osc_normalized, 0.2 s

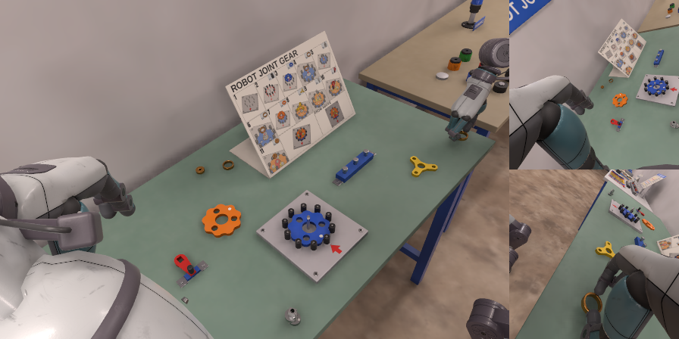R 408 -418 23, 0 0 -100, 34 94 0, 15, tips 25 32 133, 26 81 135, 8 54 87. L 669 560 479, 0 1 -100, -61 79 0, 119, tips 21 14 152, 30 -130 154, 6 -130 154. Base. Camera 380 644 820, 45 -56 -70, -83 -55 -9

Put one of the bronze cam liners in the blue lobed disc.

[0.148, 0.309, 0.050, -0.001, -0.002, 0.012, 1.00, 0.001, 0.013, -0.004, -0.003, -0.015, -0.001, 0.000, 0.000, -0.016, 0.000, 0.000, 0.000, 0.000, 0.000, 0.000, -1.00, 0.000, 0.000, 0.000, 0.000, 0.000, 0.000, 0.000, 0.000, 0.000, 0.000, 0.000, 0.000]
